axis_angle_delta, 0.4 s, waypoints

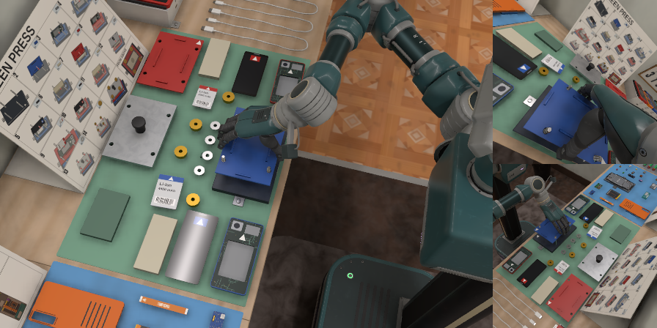R 472 -81 66, 0 1 -100, 100 1 0, 96, tips 15 -17 120, 21 114 119, 4 113 122, -12 113 118, -28 106 101. Base. Camera 351 498 1051, 11 -48 -87, -97 -26 2

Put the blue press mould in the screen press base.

position: 0.1 -0.2 0.0; rotation: 0.64 0.53 0.56 0.1; thumb: -0.1 1.3 0.3; index: 0.0 -0.8 0.2; middle: 0.0 -0.7 0.1; ring: 0.1 -0.7 0.2; little: 0.0 0.1 0.0
base: 0.0 0.0 0.0
